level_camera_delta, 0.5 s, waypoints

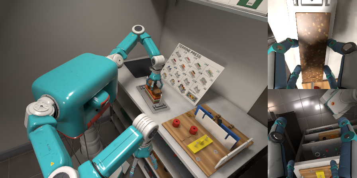R 66 649 347, 0 100 0, 46 0 89, 126, tips 0 -73 123, 72 0 123, 0 72 123, -72 0 123. L 195 717 948, 1 100 0, 40 0 92, 76, tips 0 46 123, 44 0 123, 0 -44 123, -45 0 123. Base. Camera 831, 4 62 78, 100 -6 0

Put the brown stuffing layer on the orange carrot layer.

R499500501500500500500t500500500i500500500m500500500 L499508500500500500486t500497499i496500499m499506499r507500499 B500500500
